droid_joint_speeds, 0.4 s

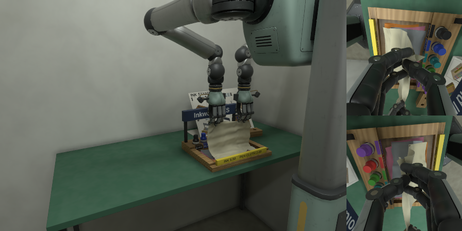R joints 90 23 -122 118 -61 -15 1, 378 -100 175, 1 0 -100, -100 0 -1, 0, tips 0 2 141, 23 3 144, 0 15 148, -23 4 144. L joints 90 19 -119 118 -65 -14 6, 369 73 187, 1 0 -100, 100 -1 1, 0, tips 0 7 145, 23 5 144, 0 -10 149, -23 1 144. Torso joints 920. Base. Camera -445 653 490, 88 -40 -26, -42 -91 -3

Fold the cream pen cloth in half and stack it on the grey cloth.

[-0.01, 0.00, 0.00, -0.02, 0.01, 0.00, -0.01, 1.00, 0.000, 0.000, 0.000, 0.000, 0.000, 0.000, 0.000, 0.000, 0.000, 0.000, 0.000, 0.000, 0.00, 0.00, 0.00, -0.01, 0.00, -0.01, -0.01, 1.00, 0.000, 0.000, 0.000, 0.000, 0.000, 0.000, 0.000, 0.000, 0.000, 0.000, 0.000, 0.000, 0.000, 0.000, 0.000, 0.000]
